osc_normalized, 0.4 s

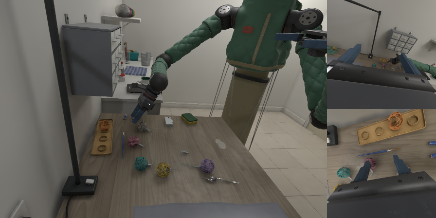R 946 -235 118, 47 -26 -85, -61 -78 -10, 65. L 803 266 540, 70 -71 -7, -71 -70 5, 110. Camera 1479 322 557, -72 -53 -44, -62 78 10

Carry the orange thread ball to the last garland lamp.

[0.045, -0.480, -0.095, -0.312, -0.284, 0.149, -0.19, -0.002, -0.006, 0.002, 0.000, 0.000, 0.000, -1.00]
